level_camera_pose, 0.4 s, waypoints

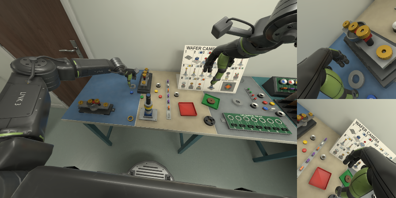R 236 231 309, 0 100 0, 10 0 100, 56, tips 15 12 125, 24 82 126, 6 82 125, -10 40 66, -21 39 59. L -123 486 566, 0 100 1, -28 1 -96, 66, tips 15 -6 125, 24 -87 125, 6 -87 125, -10 -40 66, -22 -39 60. Base. Head 6 50. Camera 545, 0 77 63, 100 0 0
R559558327500600500510500600056t500500500i500500500m500500500r500500500l500500500 L469621392500600501472501404066t500500500i500500500m500500500r500500500l500500500 B500500500 E500500

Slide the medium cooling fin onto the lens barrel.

Ri500501499 L469633392500600501472501404066l500499499
